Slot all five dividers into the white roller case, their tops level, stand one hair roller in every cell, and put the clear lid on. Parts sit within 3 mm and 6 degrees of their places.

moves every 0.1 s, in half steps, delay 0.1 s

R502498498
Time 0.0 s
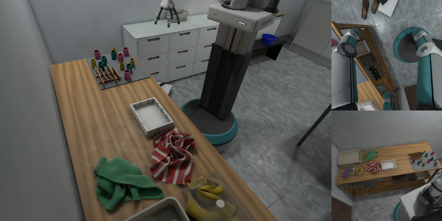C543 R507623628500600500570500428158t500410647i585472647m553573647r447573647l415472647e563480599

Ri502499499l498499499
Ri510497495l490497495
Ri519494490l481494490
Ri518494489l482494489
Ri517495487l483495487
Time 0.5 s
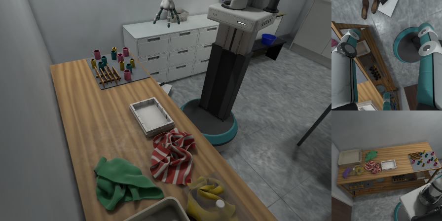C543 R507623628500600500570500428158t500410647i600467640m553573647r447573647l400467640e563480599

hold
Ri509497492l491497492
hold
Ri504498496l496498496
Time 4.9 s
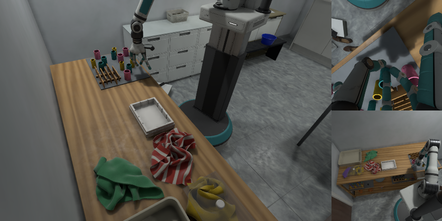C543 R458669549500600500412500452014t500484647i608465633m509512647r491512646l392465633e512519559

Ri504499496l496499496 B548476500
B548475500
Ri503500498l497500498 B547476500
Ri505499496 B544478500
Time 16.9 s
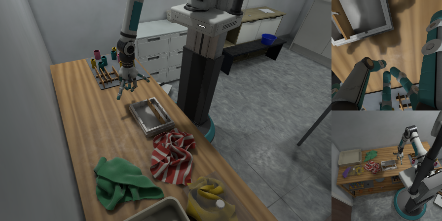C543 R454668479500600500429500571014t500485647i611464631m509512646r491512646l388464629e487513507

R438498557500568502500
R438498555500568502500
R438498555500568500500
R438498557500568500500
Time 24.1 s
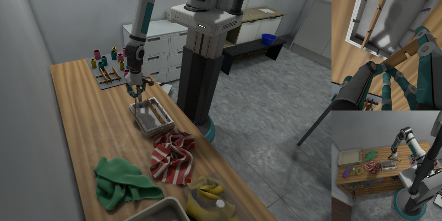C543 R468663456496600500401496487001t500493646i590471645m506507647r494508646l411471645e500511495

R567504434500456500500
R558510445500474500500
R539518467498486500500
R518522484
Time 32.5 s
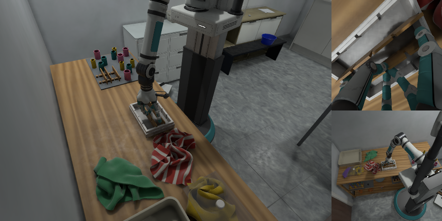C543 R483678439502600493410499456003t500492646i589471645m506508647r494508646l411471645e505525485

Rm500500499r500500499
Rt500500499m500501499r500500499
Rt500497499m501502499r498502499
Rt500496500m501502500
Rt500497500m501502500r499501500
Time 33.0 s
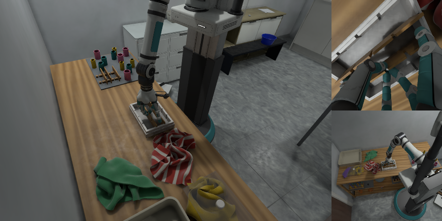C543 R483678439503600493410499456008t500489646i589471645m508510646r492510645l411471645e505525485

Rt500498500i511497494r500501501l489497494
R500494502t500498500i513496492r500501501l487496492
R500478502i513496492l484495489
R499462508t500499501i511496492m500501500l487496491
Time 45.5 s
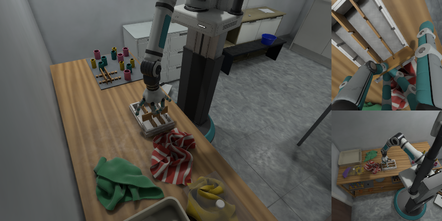C543 R494666430509600503547499412001t500493646i598468641m506507647r494508646l411471645e513521482

R502504502
R499506504498500502500
R499508504
R501508504
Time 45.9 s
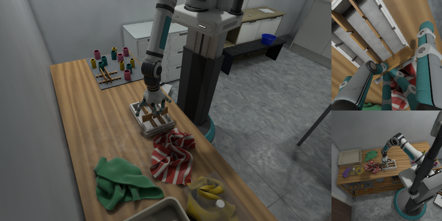C543 R494668430508600502547498412001t500493646i598468641m506507647r494508646l411471645e513522482

R502508502498500502500
R502510502
R501510504500500502500
R499508504500500502500
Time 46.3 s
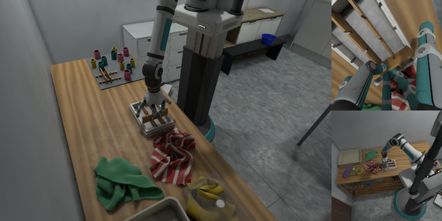C543 R494670430507600501547498412001t500493646i598468641m506507647r494508646l411471645e513523481

R499508504498500502500
R501510504498500502500
R503512504498500502500
R505512505
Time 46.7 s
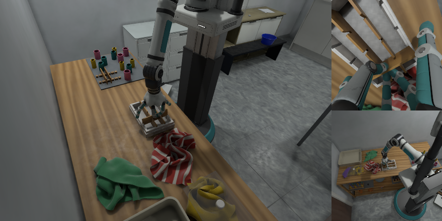C543 R494672430506600500547498412001t500493646i598468641m505507646r494508646l411471645e513524481

R503512506500500502500
R500508502
R500510502
R500508502
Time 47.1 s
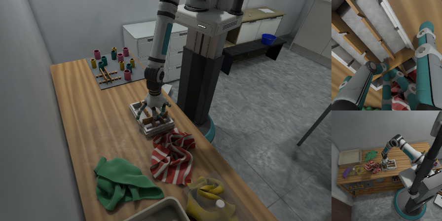C543 R494675430505600500547498412001t500493646i598468641m506508646r494508646l411471645e513526480

R499508504
R499508504
R500508502
R500506502
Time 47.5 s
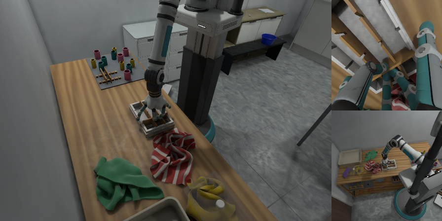C543 R494677430504600500547498412001t500493646i598468641m506508646r494508646l411471645e513528480

hold
R501500504
hold
hold
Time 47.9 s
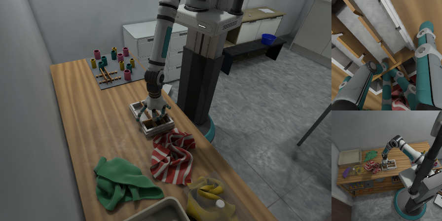C543 R494678430504600500547498412001t500493646i598468641m506507646r494508646l411471645e513529479

Rt500516489m492488491r509488491
Rt500505498i501500500m497496498r503497498
Rt500499500m500501500r500501500
hold
Rt500500499m500500499r500500499
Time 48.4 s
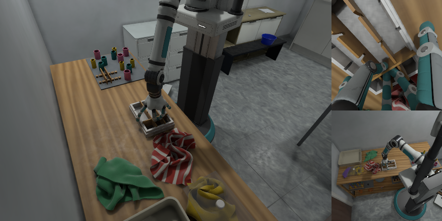C543 R494678430504600500547498412005t500491646i598468641m507509647r494509647l411471645e513529479

Rt500500499i499500501m500500499r499501499
Rt500497499i500500501m501503499r498503499l498499499
Rt500496499i501500500r497504500
R500500502t500497500m501502500
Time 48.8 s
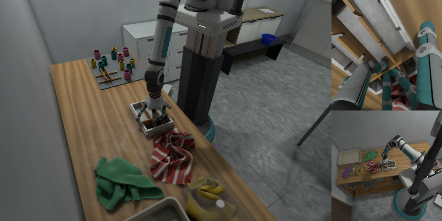C543 R495678430504600500547498412008t500489645i598468641m508510646r494509645l410471644e513529479

Rr496504502
R500496502t500500501
R500478502t500501500r495505503
R495460505
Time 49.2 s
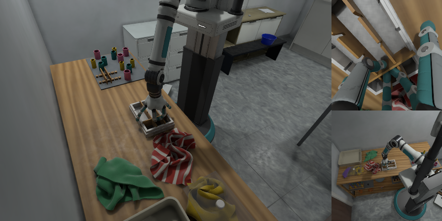C543 R495678430504600500547498412012t500486646i599468641m509512646r492512645l409470644e513528479

R483452520500502500500i504498497r499500501l494498497
R469456540500508500500t500499501i509497493r502498500l489497493
R447470568500516500500i510496492l487496492
R428486589500526500500l489497493
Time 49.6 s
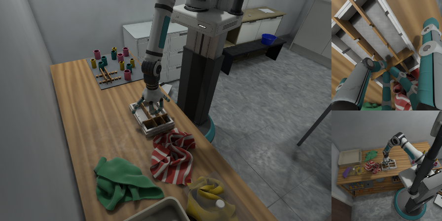C543 R488668438504600499541498409013t500486647i606466635m509512646r491513647l399467638e509518485

R418496602500538500500t500499500i506498495l492497494
R415498608502548502500l493498494
R413498610502554502500i503499497l494498495
R413498610502556502500
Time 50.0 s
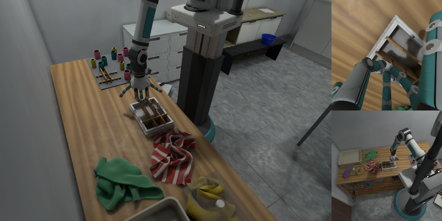C543 R472668457504600498514498401013t500485647i611464631m509512646r491512647l391465632e500515493

R411498609502556502500
R411498608502554502500i503499497
R413498608502554502500
R413498610502556502500
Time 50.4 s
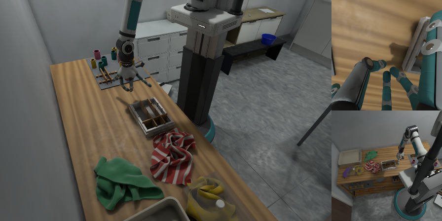C543 R453668480502600498473498404013t500485647i611464631m509512646r491512647l388464629e487513507

R413500610504556501500
R413500608504554501500
R413498608502554502500
R413498608502554502500
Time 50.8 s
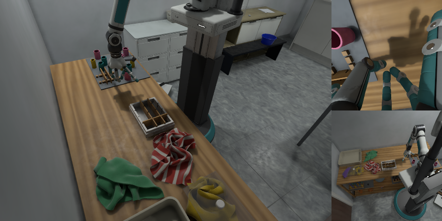C543 R434668504501600499436500423013t500485647i612464630m509512646r491512647l388464629e476514522

R415498608504548501500
R418500602504540501500
R428504587502526502500
R445510569502514502500
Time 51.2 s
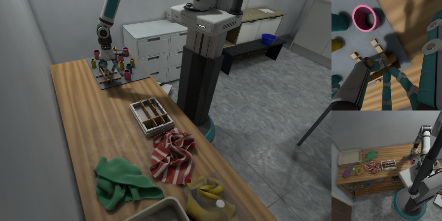C543 R416668526501600500415500448013t500485647i612464630m509512646r491512647l388464629e468518537

R466518542
R485524520500502500500
R497516508
hold
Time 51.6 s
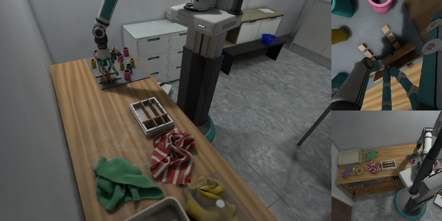C543 R409673534501600500412501452013t500485647i612464630m509512646r491512647l388464629e465525544

hold
hold
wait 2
R502498498
R504498497
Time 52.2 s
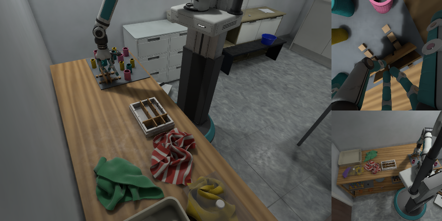C543 R409673535501600500412500452013t500485647i612464630m509512646r491512647l388464629e464525544

hold
hold
hold
R500508500
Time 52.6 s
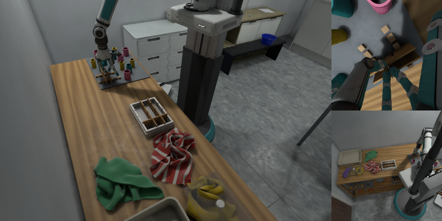C543 R409673534501600500412500452013t500485647i612464630m509512646r491512647l388464629e464525544

R500518500
R502522500
R500516500
R502508502
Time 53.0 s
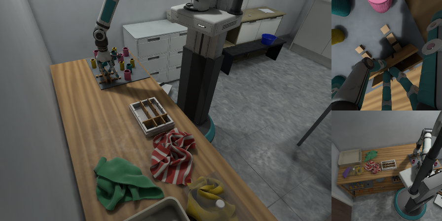C543 R409677534501600500412501452013t500485647i612464630m509512646r491512647l388464629e464528543

R502502502
hold
R502498500
Rt500502500i501500499m499499500r501498500
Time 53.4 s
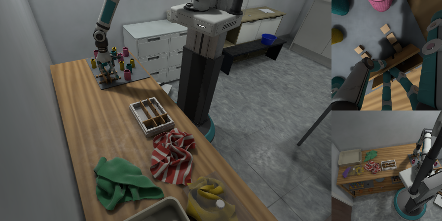C543 R409678534501600500412500452013t500485647i612464630m509512646r491512647l388464629e463529543

R502500500t500505500m497496500r503496500
R502502500r503496500
Rt500505500m497496500r504495500
Rt500505500m496495500r504494501
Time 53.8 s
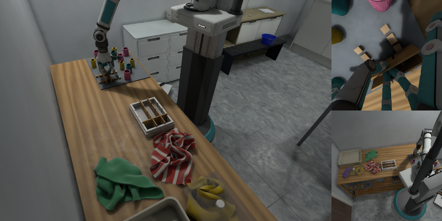C543 R409678534501600500412500452006t500490647i611464631m507509647r493509648l388464629e463530543

Rt500504498m497497498r505494499
Rt500512492i499500500m492490492r508490491l504501504
Rt500520485i497501503m488485486r512484484l506502505
R502498500t500522483i494502505m487483485r513482482l506502505
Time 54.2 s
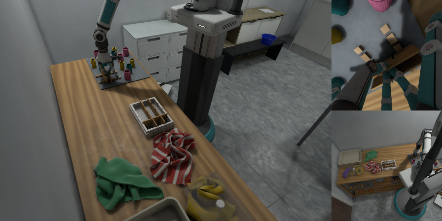C543 R409678534501600500412500452002t500491647i609465633m506507647r494507648l389464631e463530543

R502492500t500522484i495502504m487483486r514481484l506502505
R502484500t500521485i495502504l506502505
R502470500i495502504l506502504
R506456497i495501503l506502504
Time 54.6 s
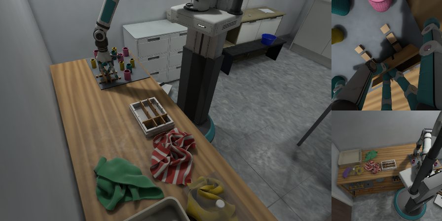C543 R409676534500600500412500452001t500492645i603467638m506507646r494507647l397467637e463528543

R516438482500506500500i498500501l506502504
R533432464500512500500i499500501l507502504
R557444437500524502500i497501502
R578464413500538502500
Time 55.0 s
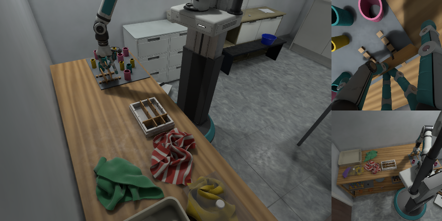C543 R413664529500600500409500458001t500492645i600468640m506507646r494507647l405469642e468518542

R590482399500550500500i499501501l504501502
R592492395500558500500i499500500r514481484
R592498395500560500500
R592498397498562502500i501500499l502501501
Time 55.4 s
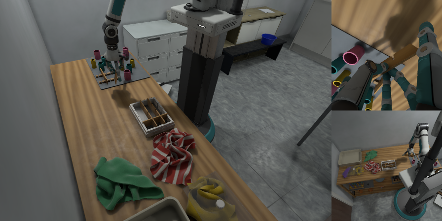C543 R432661507499600501400499494001t500492645i596469642m506507646r494507647l409470644e476509528

R594498397498562502500i498501501m488482486
R594498395500562502500i496501502
R592498395500562500500
R592500395500562500500
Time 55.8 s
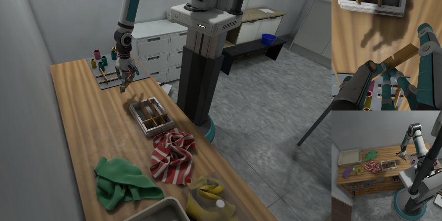C543 R452661484497600502408497539001t500492645i594469643m506507646r494507647l410471645e487506513

R592500397500562500500i497501501l501500500
R590498397500560502500
R590498397498556502500i497501501
R588498400498548500500
